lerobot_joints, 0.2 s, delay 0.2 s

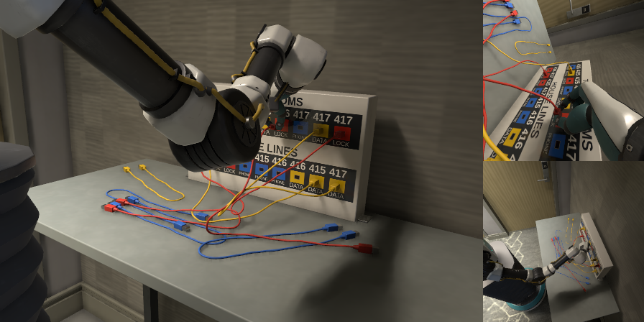R joints 41 25 77 53 -70 -82, 668 -357 1067, 62 -17 -77, 40 91 12, 3, tips 20 32 125, 20 56 126, 7 45 63, -10 43 56, -22 42 51. Torso joints 438. Base. Camera -260 -454 1219, 95 18 -26, 19 -98 3
{"j1.pos": 40.8, "j2.pos": 25.4, "j3.pos": 76.7, "j4.pos": 52.8, "j5.pos": -69.8, "j6.pos": -81.6, "grip.pos": 3, "thumb_x.pos": 20.0, "thumb_y.pos": 32.2, "thumb_z.pos": 124.6, "index_x.pos": 20.1, "index_y.pos": 56.4, "index_z.pos": 125.9, "middle_x.pos": 6.6, "middle_y.pos": 44.7, "middle_z.pos": 62.9, "ring_x.pos": -10.3, "ring_y.pos": 42.9, "ring_z.pos": 56.2, "little_x.pos": -22.0, "little_y.pos": 41.7, "little_z.pos": 51.2, "t1.pos": 438.5, "forward.pos": 0.0, "left.pos": 0.0, "turn_left.pos": 0.0}

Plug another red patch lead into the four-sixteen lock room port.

{"j1.pos": 41.1, "j2.pos": 25.0, "j3.pos": 76.3, "j4.pos": 52.1, "j5.pos": -69.9, "j6.pos": -81.9, "grip.pos": 0, "thumb_x.pos": 22.1, "thumb_y.pos": 52.9, "thumb_z.pos": 117.3, "index_x.pos": 20.0, "index_y.pos": 36.5, "index_z.pos": 117.2, "middle_x.pos": 6.6, "middle_y.pos": 44.7, "middle_z.pos": 62.8, "ring_x.pos": -10.7, "ring_y.pos": 42.4, "ring_z.pos": 55.8, "little_x.pos": -21.4, "little_y.pos": 41.1, "little_z.pos": 51.2, "t1.pos": 438.5, "forward.pos": 0.2, "left.pos": -0.2, "turn_left.pos": 0.0}
